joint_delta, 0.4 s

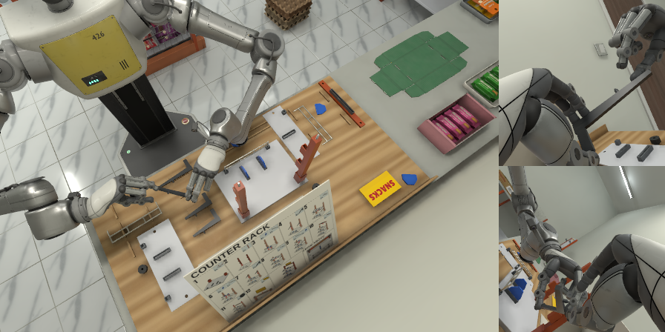R joints 44 57 -32 121 114 -33 -55, 592 -57 1008, 35 67 -65, -18 73 65, 14, tips 15 29 135, 16 71 136, 7 48 80, -11 44 72. L joints 46 56 -60 107 -49 -8 130, 633 40 950, 38 -68 -63, -56 37 -74, 45, tips 13 -17 134, 25 -79 135, 7 -78 135, -11 -47 60. Torso joints 631. Base. Camera 920 67 1701, -33 19 -92, 54 84 -2

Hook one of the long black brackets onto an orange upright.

R500389539392569378323501t500500500i500501500m500500500r500500500 L498499502502500497499485t501478496i499509498m500511497r500501500 B500500500
